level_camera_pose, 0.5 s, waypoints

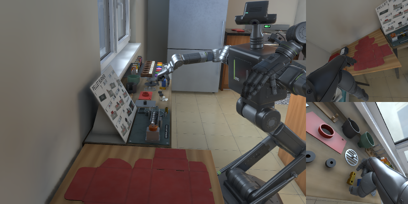R 84 590 1883, 7 97 24, -96 0 29, 35, tips 15 12 124, 15 81 125, 6 44 75, -10 40 66, -21 39 60. L 365 295 867, 0 100 0, 96 0 28, 96, tips 15 12 123, 21 -106 124, 4 -106 125, -13 -107 122, -28 -104 102. Base. Camera 630, 1 36 93, 100 -2 0
R521648721507597524404500529035t500500500i500500500m500500500r500500500l500500500 L591574467500600500596500528096t500500500i500500500m500500500r500500500l500500500 B500500500

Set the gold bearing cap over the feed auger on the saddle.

R521652722508597525404500528035i500499500l501500500
